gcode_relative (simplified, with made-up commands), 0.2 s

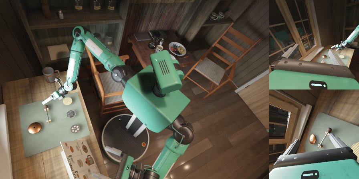R 453 -563 184, 74 -29 -60, -67 -35 -66, 110. L 490 47 615, 40 -91 -7, -85 -34 -40, 110. Base. Camera 565 76 1311, -52 -22 -83, -67 70 24

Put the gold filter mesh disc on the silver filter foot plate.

T1 G91 G1 X-31.9 Y8.4 Z-37.1 A-4.3 B9.2 C-6.2 S110.0
